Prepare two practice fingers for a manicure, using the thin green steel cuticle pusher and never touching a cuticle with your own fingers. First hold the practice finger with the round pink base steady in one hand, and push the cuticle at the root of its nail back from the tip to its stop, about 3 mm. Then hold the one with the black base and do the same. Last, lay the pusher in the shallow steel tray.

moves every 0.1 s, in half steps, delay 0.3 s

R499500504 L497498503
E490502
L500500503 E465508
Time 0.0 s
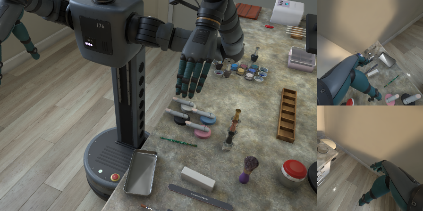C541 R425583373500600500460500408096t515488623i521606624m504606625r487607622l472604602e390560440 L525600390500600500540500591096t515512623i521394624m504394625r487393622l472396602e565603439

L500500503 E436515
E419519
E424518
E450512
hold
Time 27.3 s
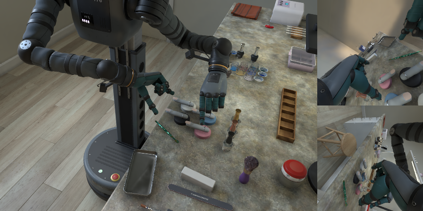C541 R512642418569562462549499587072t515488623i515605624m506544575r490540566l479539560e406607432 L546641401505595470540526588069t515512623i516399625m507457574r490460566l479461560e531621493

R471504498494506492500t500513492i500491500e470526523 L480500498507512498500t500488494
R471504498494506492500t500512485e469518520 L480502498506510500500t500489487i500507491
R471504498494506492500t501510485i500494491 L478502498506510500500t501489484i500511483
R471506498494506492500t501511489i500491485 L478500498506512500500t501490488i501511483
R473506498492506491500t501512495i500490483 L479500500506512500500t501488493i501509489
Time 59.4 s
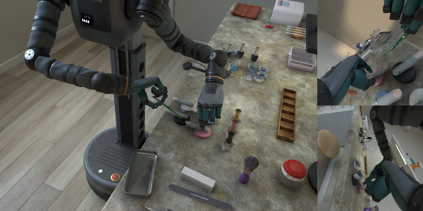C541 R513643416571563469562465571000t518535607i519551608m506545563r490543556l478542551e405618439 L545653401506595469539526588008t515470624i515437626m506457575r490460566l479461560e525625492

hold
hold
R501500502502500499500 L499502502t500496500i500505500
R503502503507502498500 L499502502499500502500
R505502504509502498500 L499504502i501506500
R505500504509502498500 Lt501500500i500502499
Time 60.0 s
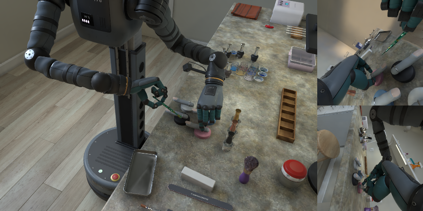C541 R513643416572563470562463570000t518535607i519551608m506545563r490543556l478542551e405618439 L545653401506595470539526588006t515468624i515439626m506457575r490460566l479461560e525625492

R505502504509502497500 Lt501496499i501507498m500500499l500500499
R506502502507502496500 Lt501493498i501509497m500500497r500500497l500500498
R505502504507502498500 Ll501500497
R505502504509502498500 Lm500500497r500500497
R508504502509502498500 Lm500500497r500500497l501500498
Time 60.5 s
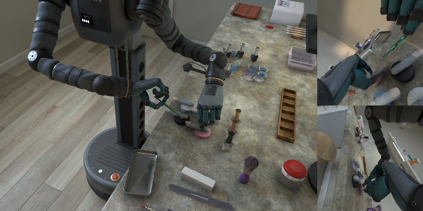C541 R515644417573563473562457566000t518535607i519551608m506545563r490543556l478542551e407620440 L545653401505595470539526588003t515467624i516441626m506457574r490460565l479461559e525625492

R512506501505500497500 Lm500500497l500499498
R512506501502500499500
R510506501 Lm500500497r500499498
hold
hold
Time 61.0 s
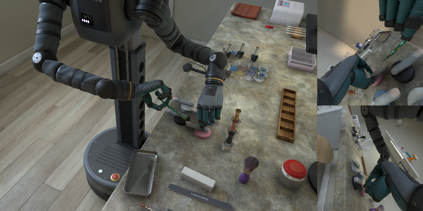C541 R517645417573564476562452562000t518535607i519551608m506545563r490543556l478542551e411621441 L545653401505595469539526588002t515466624i516441625m506456569r490460561l479460555e525625492

hold
hold
Re497488489
Re494476479
Re494474479
R501500502e498480485
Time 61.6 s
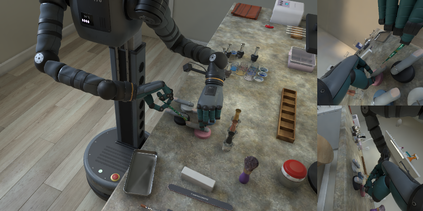C541 R518646417573564477562452562000t518535607i519551608m506545563r490543556l478542551e411620440 L545653401505595469539526588002t515466624i516441625m506456567r490459560l479460555e525625492

R505504504
R509508505
R510508503e514514508
R508506500e514514510
R507504498e513506504
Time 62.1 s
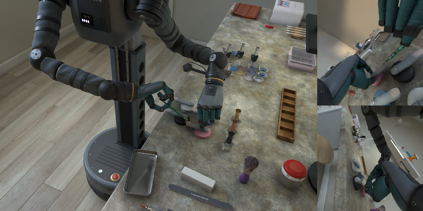C541 R519647417573564476562452562000t518535607i519551608m506545563r490543556l478542551e411617438 L545653401505595469539526588002t515466624i516441625m506456567r490459560l479460555e525625492

R507500498
R507498498
R507500498t500515491i503486489
R506500500t499511494i501492496r500501499
R504500499t502512494i501496500e506492495
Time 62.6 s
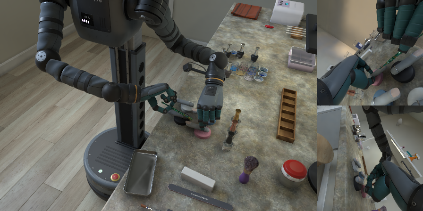C541 R522648416573564476562452562000t517535607i520547603m506545563r490543556l478542551e414618438 L545653401505595469539526588002t515466624i516441625m506456567r490459560l479460555e525625492

R502500499t503514493i501494498e504490493
R502498501t503515492i501492496e504494495
Rt502516490i502490493e502498499
Rt503516491i503489492
Rt502515491i502490492 L499500502
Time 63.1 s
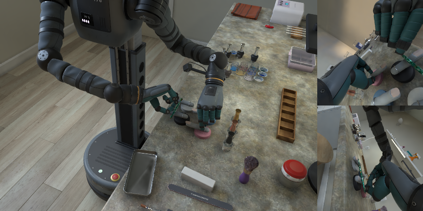C541 R523648416573564476562452562000t517538606i520548606m506545563r490544556l478542551e416617437 L545653401505595469539526588002t515466624i516441625m506456567r490459560l479460555e525625492

Rt502513491
Ri503491493r500499500 L499500502
Ri503491492
hold
R498496501t502512491i503491492 Lt501495499i501506498l500500499
R482478499t502507494i502497495m500500502r500500502l500499501 Lt500498500i500502500l500500499
R462460493t501496498i500508500m500500504r500499504l501499503 Lt500501500i500499500l500500501
R445464490506508500500t500488503i499516503m500500508r500498508l501497506 L499498502t500501500i500499500l500500501
R434476489515518500500t500486503i497517505m500498509r500499505l501499505 Lt500502500i500498500
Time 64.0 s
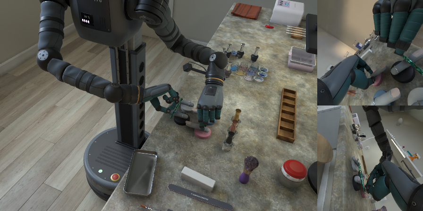C541 R522647416573564477562452562000t517540605i520549606m506545563r490543556l478542551e414616437 L545653401505595469539526588002t515466624i516442625m506456567r490459560l479460554e525625492

R428488489519526499500t500491503i498511503m500498507l500499503 L499494502t500503500i500498500
R426496489520528497500t500497500i499503500m500499504r500500502l500500502 L499490502t500506500i499494500m500500501r500500501
R426498489520528497500t500501500i499499500 L498484501t500508500i499491500m500500502r500500502l500500502
R426500489521528498500i499498500r500500502l500500502 L498482501t500505500i499493500l501501503
R427500487521528498500i499498500r500500502 L499480502m500500502r500500502
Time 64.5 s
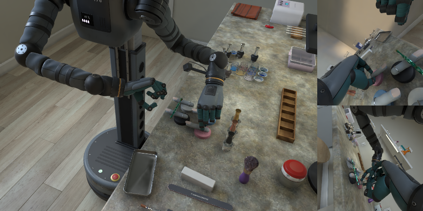C541 R503640411569567472571445543012t517528606i520566608m506543574r490541563l478539557e394612438 L545652401505595469539526588008t515470624i516438626m506456567r490459560l478460555e525625492

R429502485519528499500t500501500l501500502 L499476502m500500502r500500502l501501503
R431504486519528499500t500501500r500499501l501500501 L499474502m500500502
R431506486521528500500 L499476502m500500502r500500502
R432510484521528500500t500501500 L499476504m500500502r500500502
R434510483520530497500t500501500i499499500 L499476504m500500502
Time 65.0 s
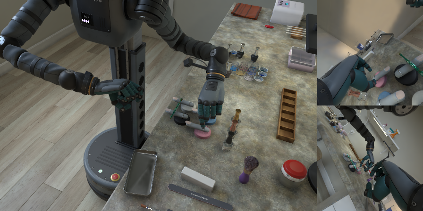C541 R485641407562571468578438514010t517529606i518564608m506544574r490541566l479539559e376609446 L545647401505595469539526588016t515475624i515431626m506456570r490459563l479461559e528623493

R436510483520528497500 L499480502m500500502
R436512485521528500500 L499484502m500500502r500501501
R434512483521528500500 L499490502
R436510483519528499500
R448508487516524501500
